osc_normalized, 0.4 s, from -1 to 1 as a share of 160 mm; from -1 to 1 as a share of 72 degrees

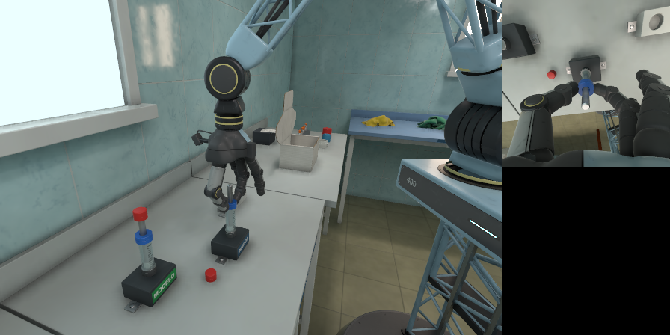R 630 -42 139, 0 0 -100, -59 -81 0, 23, tips 0 -25 174, 30 95 176, 0 22 176, -30 94 177. Camera 620 523 440, -6 -93 -36, -100 6 1

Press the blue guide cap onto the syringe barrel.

[-0.001, 0.000, 0.068, 0.000, 0.000, 0.000, 0.88, 0.000, -0.056, 0.038, 0.000, 0.000, 0.000, 0.000, 0.073, 0.078, 0.000, 0.000, 0.000]
